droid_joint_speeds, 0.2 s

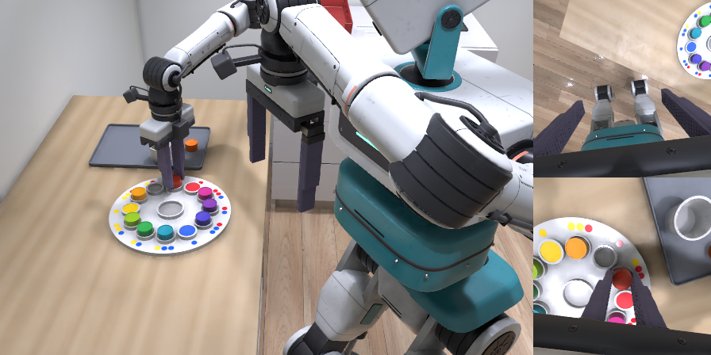R joints 37 95 -48 118 -91 78 -95, 326 -448 37, 0 0 -100, -87 -49 0, 31. L joints 121 8 -80 98 -57 99 -85, 304 -30 302, 0 0 -100, 0 -100 0, 128. Torso joints 314. Base. Camera 660 530 790, -41 -69 -59, -87 50 2

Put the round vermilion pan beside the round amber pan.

[-0.03, 0.02, -0.04, -0.03, 0.01, -0.10, -0.04, 0.68, 0.00, 0.00, 0.00, -0.01, 0.00, 0.00, 0.00, 0.00, 0.000, 0.000, 0.000, 0.00]
